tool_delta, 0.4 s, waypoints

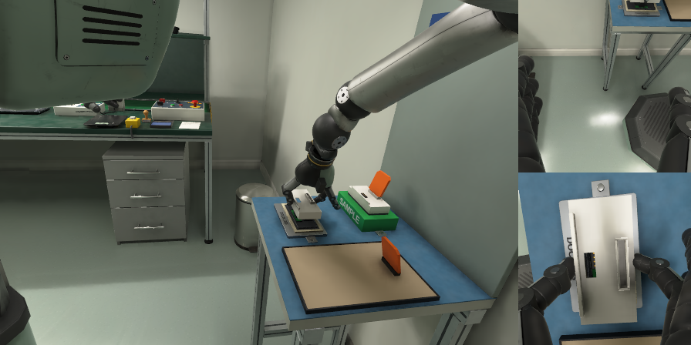R 142 359 669, -7 91 40, 99 1 16, 51, tips 0 -35 144, 23 79 145, 0 33 146, -23 87 141. L -403 162 792, 83 55 6, 7 0 -100, 126, tips 0 76 145, 23 -74 147, 0 -74 147, -23 -74 147. Base. Camera 425, 3 40 92, 100 -7 0

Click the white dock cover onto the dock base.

R497499511501500498485t500538485i500500500m500447472r500501499 L500500500500500500500 B500500500
